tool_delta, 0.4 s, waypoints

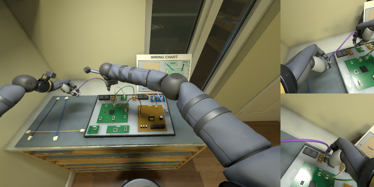R -202 473 514, -18 98 -6, 1 6 100, 2, tips 15 34 124, 17 57 125, 7 45 63, -10 42 56, -22 42 51. L -373 449 441, 46 88 2, 10 -2 -99, 1, tips 15 -35 125, 16 -57 126, 6 -45 63, -10 -43 56, -22 -41 51. Base. Camera 626, 0 71 70, 100 0 0

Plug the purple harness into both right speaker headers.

R482513559499499504498t501510497i501490496m500500500r499500501l500500500 L452437545498513507499t501487496i502514495m500500500r499500500l500500500 B500500500
